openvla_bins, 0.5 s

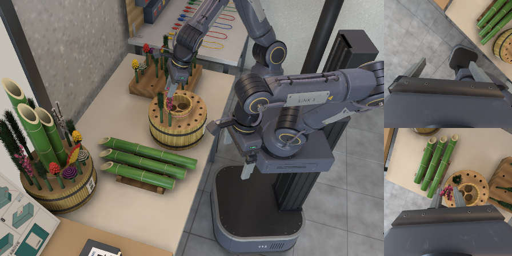R -82 -136 1221, -33 68 66, -23 -73 64, 28. L 118 76 892, -6 68 73, -31 -71 63, 110. Base. Camera 1142, 3 -67 -74

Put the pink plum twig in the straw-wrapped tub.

128 128 128 127 128 128 106 128 128 128 128 128 128 255 128 128 128
